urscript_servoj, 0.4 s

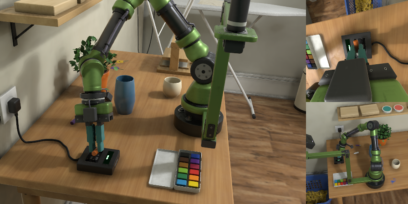R joints 7 37 51 116 -21 40 -58, 277 285 53, -16 35 -92, 99 5 -15, 13. Camera 36 1024 593, 11 -88 -45, -99 -15 6
servoj([0.1282, 0.6494, 0.8858, 2.0173, -0.3618, 0.7001, -1.0061])
rq_move(221)

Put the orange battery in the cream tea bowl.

servoj([-0.0592, 0.5304, 0.7774, 1.9796, -0.4630, 0.8052, -0.8463])
rq_move(230)
